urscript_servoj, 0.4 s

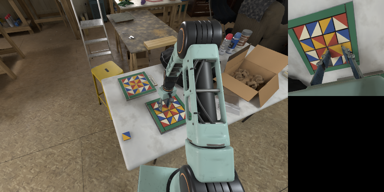R joints -6 52 -1 99 2 30 -25, 529 47 64, -1 0 -100, -49 87 1, 47. Torso joints 407. Base. Camera -3 141 799, 64 6 -77, 9 -100 0
servoj([-0.1107, 0.9153, -0.0220, 1.7239, 0.0344, 0.5154, -0.4427])
rq_move(168)
set_torso([0.407])
set_base([0.000, 0.000, 0.0000])

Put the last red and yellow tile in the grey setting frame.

servoj([-0.0985, 0.9384, -0.0223, 1.6966, 0.0382, 0.5118, -0.4433])
rq_move(175)
set_base([0.000, 0.000, 0.0002])
